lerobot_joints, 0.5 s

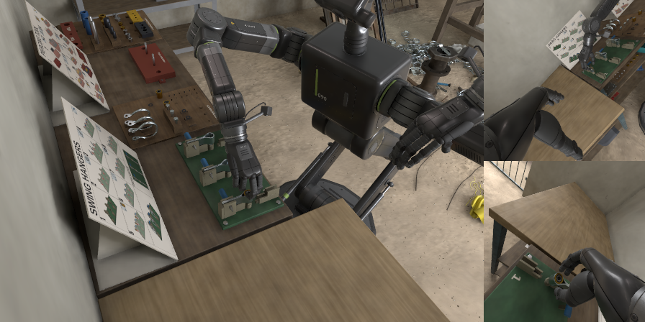R joints 123 19 -110 90 116 -41 -13, 520 57 77, 5 -2 -100, 26 97 0, 31, tips 14 24 125, 24 70 126, 7 70 125, -10 41 65, -22 38 59. L joints 128 81 -55 108 114 -108 12, 327 367 311, 0 0 -100, -87 49 0, 96, tips 15 12 123, 21 -106 124, 4 -106 125, -13 -107 122, -28 -104 102. Torso joints 172. Base. Camera 999 546 861, -48 -52 -71, -75 67 2
{"right_j1.pos": 122.8, "right_j2.pos": 18.7, "right_j3.pos": -110.0, "right_j4.pos": 90.4, "right_j5.pos": 116.2, "right_j6.pos": -41.3, "right_j7.pos": -12.8, "right_grip.pos": 33, "right_thumb_x.pos": 14.4, "right_thumb_y.pos": 23.8, "right_thumb_z.pos": 124.8, "right_index_x.pos": 23.8, "right_index_y.pos": 69.9, "right_index_z.pos": 125.8, "right_middle_x.pos": 6.6, "right_middle_y.pos": 70.2, "right_middle_z.pos": 125.5, "right_ring_x.pos": -10.0, "right_ring_y.pos": 40.9, "right_ring_z.pos": 65.1, "right_little_x.pos": -21.7, "right_little_y.pos": 38.4, "right_little_z.pos": 59.0, "left_j1.pos": 127.7, "left_j2.pos": 80.6, "left_j3.pos": -55.3, "left_j4.pos": 108.5, "left_j5.pos": 114.5, "left_j6.pos": -108.4, "left_j7.pos": 11.7, "left_grip.pos": 100, "left_thumb_x.pos": 15.1, "left_thumb_y.pos": 12.0, "left_thumb_z.pos": 123.1, "left_index_x.pos": 21.1, "left_index_y.pos": -105.7, "left_index_z.pos": 124.2, "left_middle_x.pos": 4.0, "left_middle_y.pos": -106.2, "left_middle_z.pos": 125.3, "left_ring_x.pos": -12.5, "left_ring_y.pos": -106.9, "left_ring_z.pos": 121.5, "left_little_x.pos": -28.1, "left_little_y.pos": -104.4, "left_little_z.pos": 102.2, "t1.pos": 172.0, "forward.pos": 0.0, "left.pos": 0.0, "turn_left.pos": 0.0}

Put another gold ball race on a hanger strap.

{"right_j1.pos": 126.7, "right_j2.pos": 37.0, "right_j3.pos": -110.3, "right_j4.pos": 101.3, "right_j5.pos": 120.2, "right_j6.pos": -46.6, "right_j7.pos": -21.2, "right_grip.pos": 33, "right_thumb_x.pos": 15.5, "right_thumb_y.pos": 23.4, "right_thumb_z.pos": 124.3, "right_index_x.pos": 23.8, "right_index_y.pos": 70.5, "right_index_z.pos": 125.8, "right_middle_x.pos": 6.6, "right_middle_y.pos": 70.8, "right_middle_z.pos": 125.5, "right_ring_x.pos": -10.0, "right_ring_y.pos": 40.8, "right_ring_z.pos": 65.0, "right_little_x.pos": -21.4, "right_little_y.pos": 38.5, "right_little_z.pos": 59.1, "left_j1.pos": 128.1, "left_j2.pos": 80.4, "left_j3.pos": -55.1, "left_j4.pos": 108.2, "left_j5.pos": 114.5, "left_j6.pos": -108.8, "left_j7.pos": 11.8, "left_grip.pos": 100, "left_thumb_x.pos": 15.1, "left_thumb_y.pos": 12.0, "left_thumb_z.pos": 123.1, "left_index_x.pos": 21.1, "left_index_y.pos": -105.7, "left_index_z.pos": 124.2, "left_middle_x.pos": 4.0, "left_middle_y.pos": -106.2, "left_middle_z.pos": 125.3, "left_ring_x.pos": -12.5, "left_ring_y.pos": -106.9, "left_ring_z.pos": 121.5, "left_little_x.pos": -28.1, "left_little_y.pos": -104.4, "left_little_z.pos": 102.2, "t1.pos": 170.2, "forward.pos": 0.0, "left.pos": 0.0, "turn_left.pos": 0.0}
